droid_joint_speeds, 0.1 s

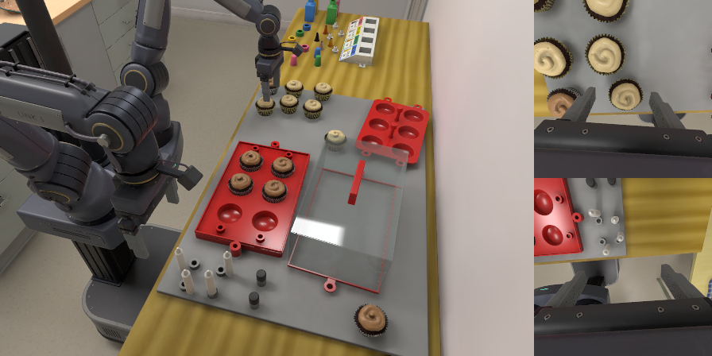R joints -10 1 -13 90 -20 88 -2, 379 -327 264, 0 0 -100, 0 -100 0, 110. L joints 3 12 -17 105 -17 54 -17, 405 360 99, 6 -1 -100, -11 -99 1, 79. Torso joints 510. Base. Camera 665 -670 800, -18 67 -72, 97 26 0

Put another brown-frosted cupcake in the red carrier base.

[0.00, 0.00, 0.00, 0.00, 0.00, 0.00, 0.00, 0.00, 0.47, 0.07, -0.18, -0.26, 0.15, 0.11, -0.72, 0.28, 0.000, 0.000, 0.000, 0.00]
